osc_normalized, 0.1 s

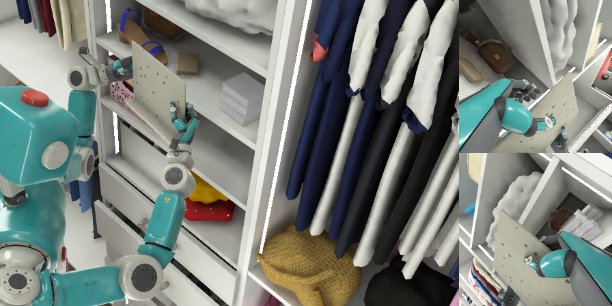R 301 236 298, -52 75 41, 85 51 15, 0, tips 11 28 81, 14 39 81, 3 37 79, -8 47 80, -19 49 72. L 216 371 296, 42 -80 44, -84 -52 -15, 37, tips 10 -8 82, 15 -55 83, 4 -54 82, -9 -59 81, -18 -61 71. Camera 266 -716 1057, 12 72 -68, 99 -9 8

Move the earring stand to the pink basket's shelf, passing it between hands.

[-0.001, 0.002, 0.000, 0.000, 0.000, 0.000, 1.00, 0.000, 0.000, 0.000, 0.000, 0.000, 0.000, 0.000, 0.000, 0.000, 0.000, 0.000, 0.000, 0.000, 0.000, 0.000, -0.036, 0.068, 0.000, 0.000, 0.000, 0.000, -0.23, 0.000, 0.000, 0.000, 0.000, 0.000, 0.000, -0.004, -0.006, 0.004, 0.000, 0.000, 0.000, 0.000, 0.000, 0.000]
